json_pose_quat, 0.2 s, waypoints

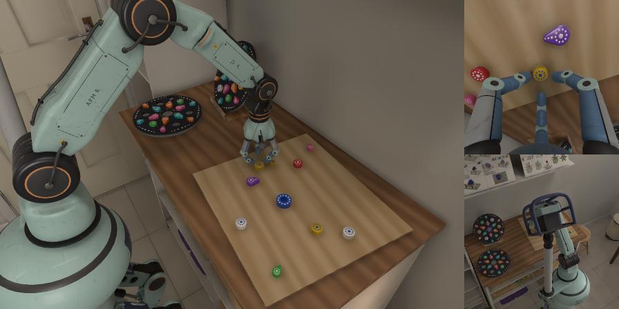R 502 -24 56, 0 1 -100, -49 87 1, 40, tips 0 -28 147, 24 14 146, -24 14 146. Base. Camera 66 -633 721, 37 66 -66, 85 -52 -5
{"arm": {"position": [0.502, -0.024, 0.056], "rotation": [0.002, -0.255, 0.967, 0.004], "gripper": 0.040, "thumb": [0.000, -0.028, 0.147], "index": [0.024, 0.014, 0.146], "middle": [-0.024, 0.014, 0.146]}, "base": [0.000, 0.000, 0.000]}

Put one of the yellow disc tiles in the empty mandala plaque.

{"arm": {"position": [0.503, -0.028, 0.047], "rotation": [0.002, -0.255, 0.967, 0.001], "gripper": 0.039}}
